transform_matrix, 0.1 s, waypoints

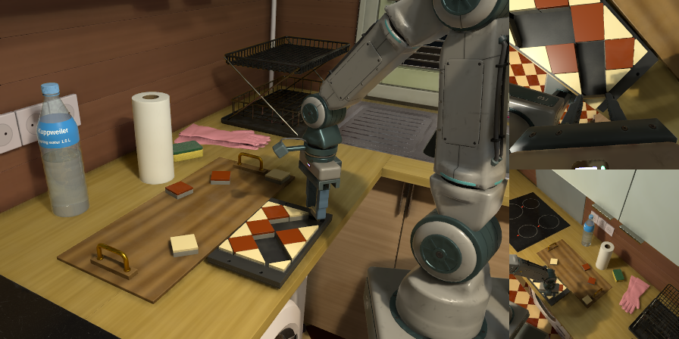R 283 -212 57, -1 0 -100, 40 -92 0, 43. Base. Camera 320 667 559, 10 -90 -43, -99 -12 2
matrix: 0.917 0.399 -0.007 0.283 0.399 -0.917 0.001 -0.212 -0.006 -0.004 -1.000 0.057; gripper: 0.043
base: 0.000 0.000 0.000

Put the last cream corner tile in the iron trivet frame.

matrix: 0.912 0.411 -0.003 0.284 0.411 -0.912 -0.003 -0.212 -0.004 0.001 -1.000 0.051; gripper: 0.033
